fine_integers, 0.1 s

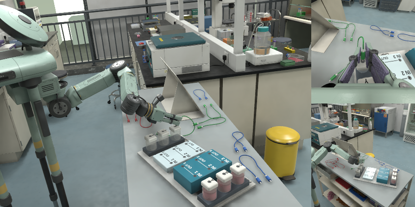R 608 -474 131, 82 -21 -53, -24 -97 0, 11. Base. Camera -135 -1398 750, 52 75 -41, 80 -59 -8
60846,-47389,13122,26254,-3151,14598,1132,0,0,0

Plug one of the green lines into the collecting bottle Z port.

60411,-47286,12822,26333,-3218,14590,866,-2,0,-1
